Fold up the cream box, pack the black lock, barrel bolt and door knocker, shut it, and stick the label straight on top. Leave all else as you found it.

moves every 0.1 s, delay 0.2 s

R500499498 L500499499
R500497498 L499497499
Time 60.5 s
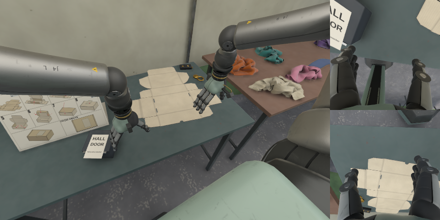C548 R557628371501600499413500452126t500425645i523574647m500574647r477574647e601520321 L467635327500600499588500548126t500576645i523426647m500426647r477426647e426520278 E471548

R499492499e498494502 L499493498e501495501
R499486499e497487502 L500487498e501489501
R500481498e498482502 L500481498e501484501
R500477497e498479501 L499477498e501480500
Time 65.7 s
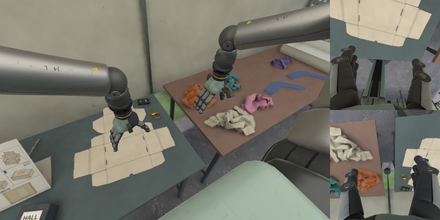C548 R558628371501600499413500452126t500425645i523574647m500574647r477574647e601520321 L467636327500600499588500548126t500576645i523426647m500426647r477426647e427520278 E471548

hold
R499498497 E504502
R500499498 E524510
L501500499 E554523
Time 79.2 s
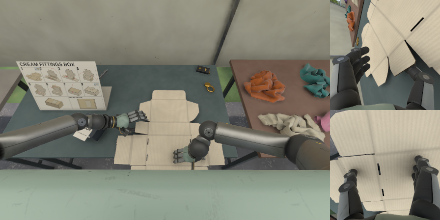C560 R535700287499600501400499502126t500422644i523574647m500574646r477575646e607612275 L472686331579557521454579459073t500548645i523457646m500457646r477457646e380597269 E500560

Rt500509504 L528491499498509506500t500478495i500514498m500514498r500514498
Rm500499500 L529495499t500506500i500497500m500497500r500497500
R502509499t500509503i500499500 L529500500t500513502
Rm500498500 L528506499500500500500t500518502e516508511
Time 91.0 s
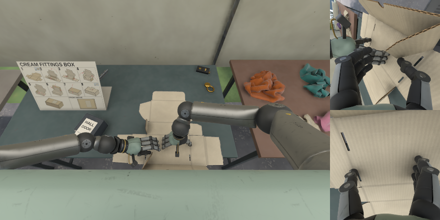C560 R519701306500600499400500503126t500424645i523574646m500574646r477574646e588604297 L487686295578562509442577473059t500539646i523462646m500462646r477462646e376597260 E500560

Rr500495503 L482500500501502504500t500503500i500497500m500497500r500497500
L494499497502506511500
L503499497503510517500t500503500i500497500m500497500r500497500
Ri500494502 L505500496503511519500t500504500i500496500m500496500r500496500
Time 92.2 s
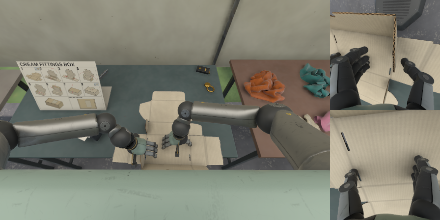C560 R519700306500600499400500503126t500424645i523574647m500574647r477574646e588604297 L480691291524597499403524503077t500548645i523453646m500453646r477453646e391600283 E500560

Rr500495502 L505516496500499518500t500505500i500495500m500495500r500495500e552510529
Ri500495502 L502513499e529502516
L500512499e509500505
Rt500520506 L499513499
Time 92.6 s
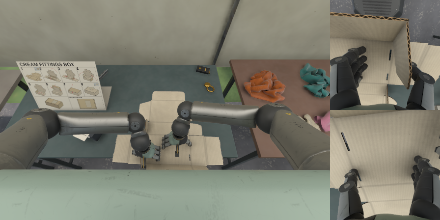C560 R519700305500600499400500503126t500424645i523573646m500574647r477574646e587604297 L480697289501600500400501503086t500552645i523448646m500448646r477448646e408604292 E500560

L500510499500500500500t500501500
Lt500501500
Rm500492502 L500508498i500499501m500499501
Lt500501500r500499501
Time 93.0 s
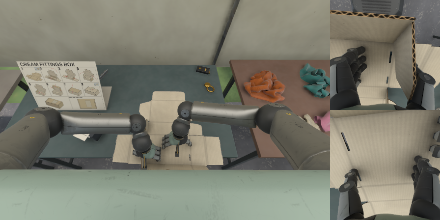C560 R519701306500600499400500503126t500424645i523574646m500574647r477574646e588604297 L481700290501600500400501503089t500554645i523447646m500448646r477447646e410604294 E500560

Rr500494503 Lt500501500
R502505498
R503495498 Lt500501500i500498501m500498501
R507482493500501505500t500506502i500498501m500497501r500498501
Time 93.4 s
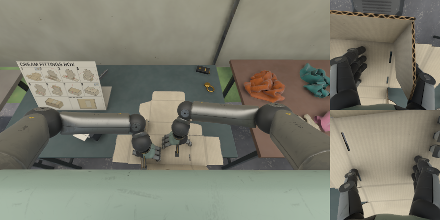C560 R519700306500600499400500503126t500425645i523574646m500573646r477574646e588604297 L481699290502600500400502503089t500555645i523448646m500448647r477448647e409604293 E500560

R514471487501501510500i500499500m500499500r500499500 Lr500498500
R526469480502500515500t500502500i500496501m500497501r500497501 Lm500497500
R534473474502499519500t500512502i500491502m500492502r500492502 Li500497500r500498500
R537477471502499521500t500495497i500500499m500500499r500501499
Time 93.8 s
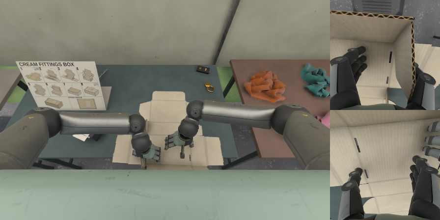C560 R524691301491600500401491503117t500434648i523570648m500568648r477571648e597601294 L481699289502600500400502503089t500554645i523448647m500448647r477448647e409604292 E500560

R538478470502499522500t500495496i500500498m500501498r500501498 Lm500497500r500497500
R538480471503500521500t500494496i500501498m500502498r500501498
R534484472501504522500t500499498i500498499m500498499 Lm500496500
R531489472498508524500t500503499i500497499m500497499r500497499 Li500496500
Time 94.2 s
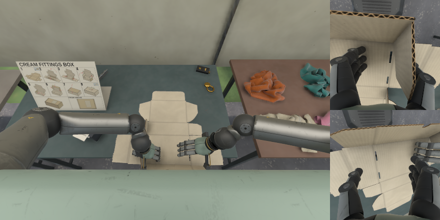C560 R538681289461592502408461502114t500434647i523566647m500566647r477568648e629589270 L480699289502600500400502503089t500555645i523448647m500448647r477448647e408604292 E500560

R527495473495513525500t500504499i500496499m500496499r500497499
R522500474493515524500i500496500m500496500r500496500 Lr500496500
R515505474493514520500i500495500m500495500r500496500 Li500496500m500495500
R506510476494511516500t500502500i500495500m500495500r500496500
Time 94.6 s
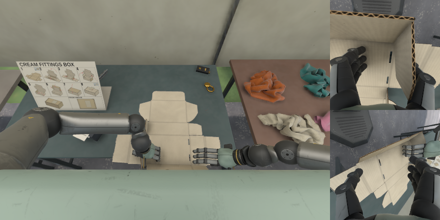C560 R550677277433573507428432517107t500437645i523562646m500562646r477564647e644572246 L480699290502600500400502503089t500555645i523448647m500448647r477448647e408604293 E500560

R494513480496507510500t500502500i500495500m500495500r500496500 Li500495500
R485514488t500504500i500495500m500495500r500495500
R481517501i500495500m500495500 Lm500495500
R481518515t500504500i500495500m500495500r500495500e490524515
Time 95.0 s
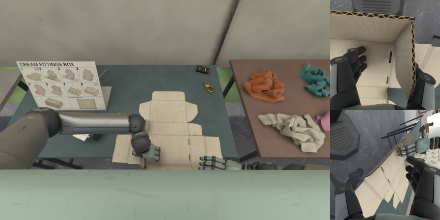C560 R550682268421559512446422531098t500440645i523556646m500555646r477559647e644574242 L480699290502600500400502503089t500555645i523448647m500448647r477448647e408604293 E500560

R488510524t500506500i500495500m500495500r500496500 Lr500496500
R498500528t500504500i500495500m500496500r500495500 Lm500495500
R501496528t500506500i500495500m500496500r500496500 Li500495500m500494500
R499496529t500498500i500495500m500495500r500495500
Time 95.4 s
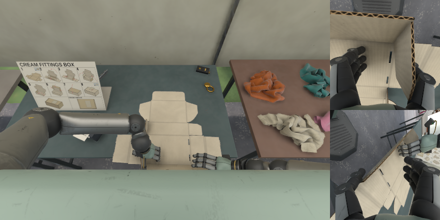C560 R545687275421560512446422531088t500444645i523551646m500550646r477554647e642581246 L480700290502600500400502503089t500555645i523447647m500448647r477447647e408604293 E500560

R493497528i500495500m500495500r500496500
R486498524i500495500m500495500r500495500
R480498520i500495500m500495500r500495500
R476500515i500495500m500495500r500495500 Lr500496499
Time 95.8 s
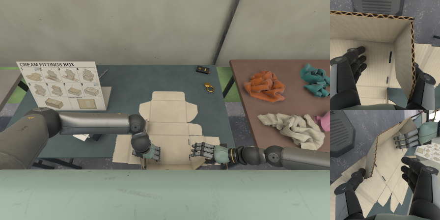C560 R542685289421560512446422531084t500443645i523544646m500544646r477549647e640583251 L480700290502600500400502503090t500555645i523447647m500447647r477447647e408604293 E500560

R472501509i500495500m500495500r500495500 Lm500494499
R471501503r500495500
R471501495r500495500 Lr500502500
R472500489t500507500r500499500 Li500494500
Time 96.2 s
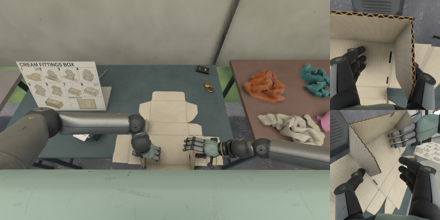C560 R531686293421560512446422531079t500442645i523539646m500539646r477543647e635590256 L480700289501600500400502503092t500555645i523448647m500445646r477444646e409604293 E500560

R476499485t500514500i500497500m500496500r500498500 Lm500502501r500503501
R481499483t500515500i500496500m500496500r500497500e496507501 Lm500504501r500504501
R486500483t500514500i500496500m500496500r500496500 Li500493500m500505501
R490500486t500511500i500497500m500497500r500495500 Lt500499501r500504501
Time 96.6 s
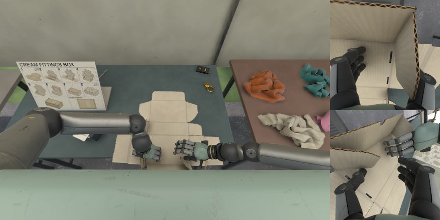C560 R522686289421560512446422531071t500448645i523537646m500537646r477540647e633594256 L480700289501600500400501503095t500556645i523448646m500443646r477444646e409604293 E500560

R495501491t500510499r500494499 Lt500497501i500498501m500502501
R498500496t500502500i500504500m500504500r500501500 Lt500494501i500501501m500504501r500505501
hold
R500500500 Li500501500
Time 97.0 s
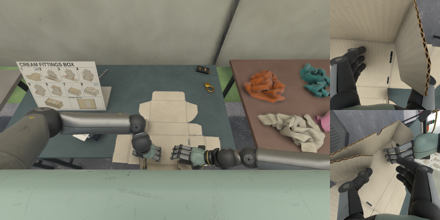C560 R518686284421560512446422531054t500462645i523534646m500534646r477535646e632595256 L481699290502600500400502503095t500556645i523449646m500444647r477445646e409604293 E500560

R505500508
R511500516
R516500519t500498500
R518500517 Lm500503500r500503500
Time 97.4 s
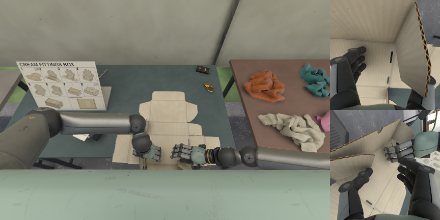C560 R521686287421560512446422531059t500461645i523538646m500538646r477538647e632594256 L481699290502600500400502503095t500557645i523449646m500444647r477446646e409604293 E500560

R520500512 Lt500494500
R522499508 Lt500495500m500502500
R524499503t500500501 Li500500501
R524499498t500501500 Li500499501
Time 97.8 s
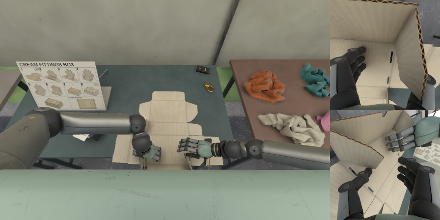C560 R528686293421560512446422531060t500460645i523538646m500538646r477538647e634591256 L481699289501600500400501503094t500556645i523449646m500444646r477446646e409604293 E500560

R520495483t500501500 Lt500497501r500502501
R513491466
R506492457
R500496455 Li500498501
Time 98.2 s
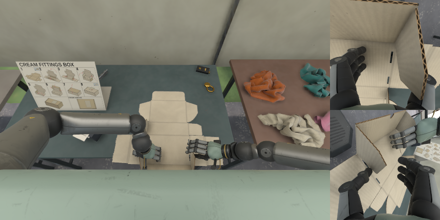C560 R538684288421560512446422531060t500460645i523538646m500538646r477538647e638586252 L481699289502600500400502503094t500556645i523449646m500444646r477446646e409604292 E500560

R496499456 Lt500498500
R491500459e501500492
R480500476 Lm500501500
R469500496
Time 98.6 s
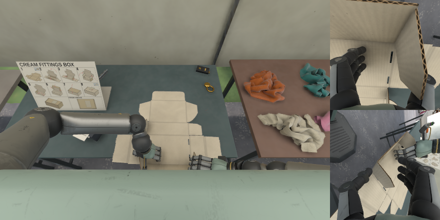C560 R538683269421560512446422531060t500460645i523538646m500538646r477538647e641581245 L481699290501600500400501503094t500556645i523449646m500445646r477446646e409604293 E500560

R475498510
R489497519
R497496522 Lr500502500
R499496523 Li500502500
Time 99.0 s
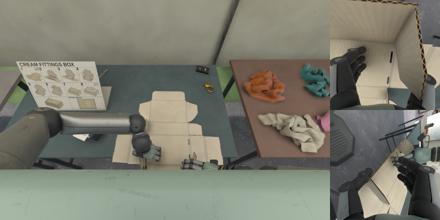C560 R529682269421560512446422531060t500460645i523538646m500538646r477538647e639586246 L481699290502600500400502503093t500556645i523449646m500445646r477446646e409604293 E500560

R499497517
R497498507 Li500503501
hold
Rt500503500
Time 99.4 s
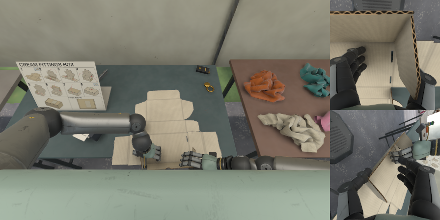C560 R529682275421560512446422532062t500458645i523538646m500538646r477538647e638586249 L480699290502600500400502502093t500556644i523448646m500445646r477447646e408604293 E500560

R498498502t500504500
R508495501501496501500
R519491501501492501500t500505500
R529490505501493500500
R534491511t500502500i500502500m500502500r500502500
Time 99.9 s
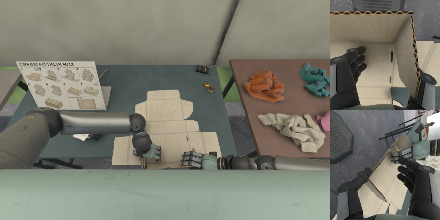C560 R530681275420560510445422530062t500458645i523538646m500538646r477538647e639585249 L481699290502600500400502502093t500556644i523448646m500445646r477447646e409604293 E500560

R529494524499503501500t500499500i500503500m500503500r500503500
R521495539498508502500t500497500
R516497548498509502500t500497500
R514499553499510501500
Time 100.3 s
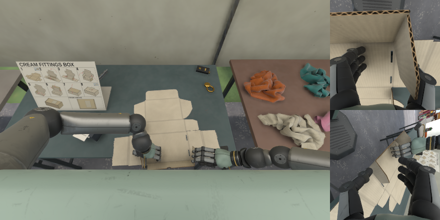C560 R543677281420559508445421528061t500461645i523539646m500539646r477539647e642577248 L481699290502600500400502502093t500556644i523448646m500445646r477447646e409604293 E500560

R513500553499509501500e495506515
R513499552499508502500t500499500
R514499551 L497508494505498502500
R514500550 L497508492510496502500
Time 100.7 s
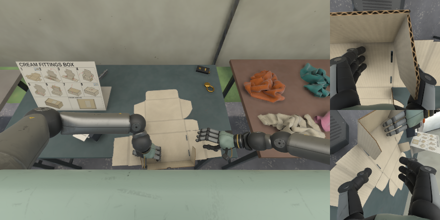C560 R551677307420557518452421538064t500458645i523541646m500541646r477540647e641579254 L481699290502600500400502502093t500556644i523448646m500445646r477447646e409604293 E500560

R512503549 L497508492513495502500
R509508545 L497508492514495503500
R502518535 L498508493514497503500
R495527523 L498509494514499503500
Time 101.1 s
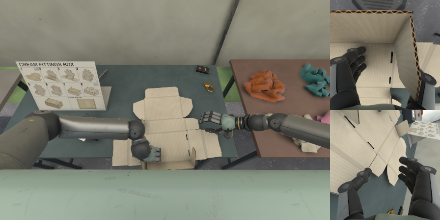C560 R556678326420556520454420540065t500458645i523541646m500541646r477541647e637582261 L480699289502599512400502498093t500556644i523449646m500445646r477446646e407606290 E500560

R493529510 L497508496509500503500
R493526502500501499500 L497508498
R489516498
R483505497
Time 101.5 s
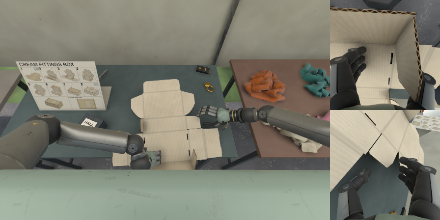C560 R556689338420556520454421540065t500458645i523541646m500541646r477541647e627593270 L481699287501595530400503495091t500555645i523450646m500445646r477446646e408607289 E500560

R480498497e497501503
R481497497t500501500i500499500m500499500r500499500e497500504
R486496497t500502500 L497508500495499503500
R493495497t500506500i500497500m500497500r500497500 L497508502489499503500
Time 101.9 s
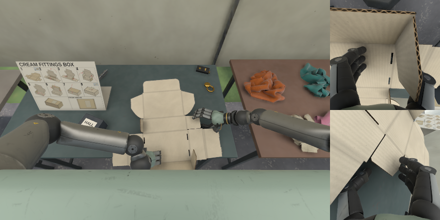C560 R549692337420557521454421540065t500458645i523541646m500541646r477541647e626594271 L481699287501595530400502495091t500555645i523450646m500446646r477446646e408607289 E500560

R496493497t500502500 L496508502487500502500
R496491497t500504500i500495500m500495500r500495500 L496508502486500502500
R492490497500499500500t500501500i500495500m500495500r500495500 L496509502486499502500
R489489497499497498500t500500499i500495500m500495500r500495500 L496509501487499502500
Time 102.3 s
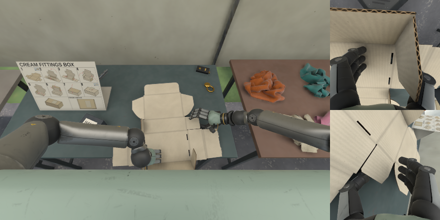C560 R546690336420557521454421540060t500461645i523539646m500539646r477539647e626594271 L481700288501598518400502495091t500554645i523450646m500445646r477446646e407607288 E500560

R483489497499490494500t500499500i500495500m500495500r500495500 L496509500491500502500
R479490497499483490500i500495500m500495500r500495500
R476491497499485491500t500502500i500499500m500499500r500499500
R474492497499491494500t500509499i500498499m500497499r500497499
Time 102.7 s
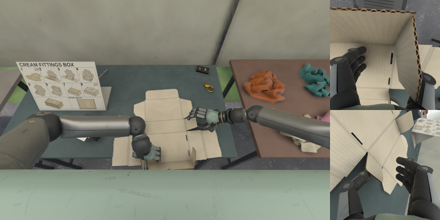C560 R541686335421560515448423537055t500461645i523533646m500533646r477533647e626591273 L480700288501600501400501496091t500554645i523449646m500445646r477446646e408606290 E500560

R472495497499496497500t500518497i500494499m500494499r500493499
R471499497t500517497i500493499m500494499r500493499
R472504499t500512498i500494500m500494500r500494499
R473509499t500497502i500502501m500502501r500503501
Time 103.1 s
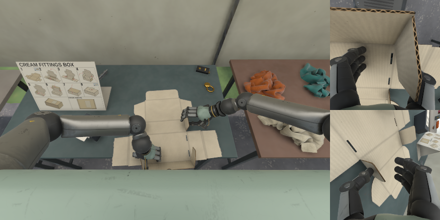C560 R531683333426567502436429529045t500466644i523530646m500529646r477529646e621590282 L481700288501600500400501495091t500554645i523449646m500445646r477446646e408606290 E500560

R478512499500500500500t500493503
R483512498t500492503
R488512498t500494501r500502500e489506507
R491511498t500495501e490505506 Le504501502
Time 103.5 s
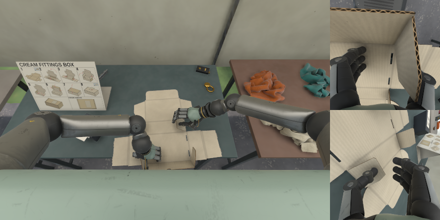C560 R519687333426567502436429529039t500471645i523528646m500528646r477528647e614596285 L481700288501600500400501496091t500554645i523449646m500445646r477446646e409606290 E500560

R494507500
hold
Rt500499500
hold
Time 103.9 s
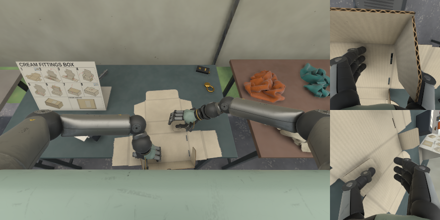C560 R516691333426567502436429529044t500467646i523529646m500529647r477529647e611597286 L481699288501600500400501496091t500554645i523449646m500445646r477446646e409605291 E500560

Rt500501499
R501498500
R508491500t500501499
R516482500t500501500
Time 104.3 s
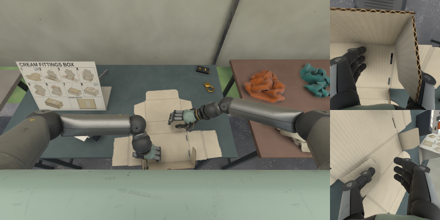C560 R516691333426567502436429529044t500467646i523529646m500529647r477529647e611597286 L481699288501600500400501496091t500554645i523449646m500445646r477446646e409605291 E500560

R522481500
R526484501
R528489502
R528495502t500501500
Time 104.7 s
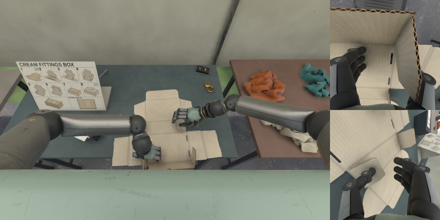C560 R522686333426568502436429529042t500469645i523529647m500529647r477529647e617593284 L481699288501600500400501496091t500554645i523449646m500445646r477446646e409605291 E500560

R518499501
R505500499
hold
R499499499
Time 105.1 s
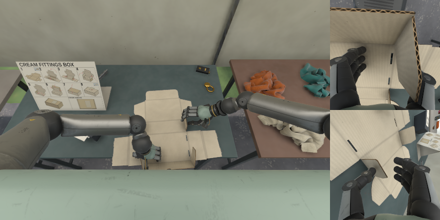C560 R533683334426567502436429529042t500469645i523529647m500529647r477529647e622589281 L481699288501600500400501496091t500554645i523449646m500445646r477446646e408605291 E500560

hold
hold
R498502501499494493500t500503500i500498500m500498500r500497500 L497499497500498502500
R496504502498488486500t500504499r500498500 L497490499500497502500e504494508
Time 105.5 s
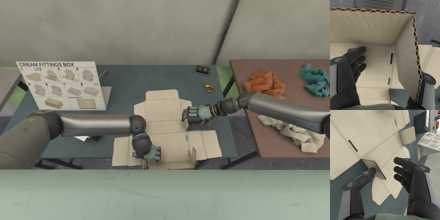C560 R534683334426567502436429529041t500469645i523529647m500529647r477529647e622589281 L481699288501600500400501496091t500554645i523449646m500445646r477446646e409605291 E500560

R495503504498486484500t500501500i500499500m500499500r500499500 L498486509i500498500e504484517
R496504502497487484500t500504500i500496500m500496500r500497500 L497489520t500501500m500502500e503479519
R497504501497487484500t500504500i500495500m500495500r500495500 L497494530500499500500e502483514
R497504501498486484500t500505500m500495500r500495500 L498498534e503488510
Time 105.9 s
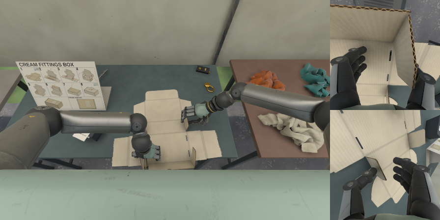C560 R533685334441580489420443519038t500472645i523527646m500527647r477527647e613585293 L480695291500600500400500493091t500554645i523449647m500445646r477447646e410600296 E500560

R497504502497487484500t500505500i500495500m500495500r500495500 L506500529
R497504502496488485500t500505500i500495500m500495500r500495500 L517500520
R498504501494491488500t500505500i500495500m500495500r500495500 L529500508
R499505500492495490500t500505500i500495500m500495500r500495500 L536501500
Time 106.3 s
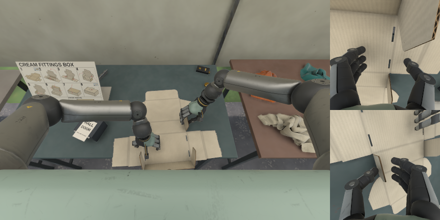C560 R533687335461589477408461506028t500476645i523522646m500522647r477522647e601582303 L481695303500600500400500492090t500555645i523448646m500447646r477447646e412597299 E500560

R500505500491497491500t500504500i500495500m500495500r500495500 L535503496
R500505500491496491500t500504500i500495500m500495500r500495500 L527505496
R500504500491496490500t500504500i500495500m500495500r500495500 L515508496
R498503500492497491500t500504500i500496500m500496500r500496500e434503507 L505510496
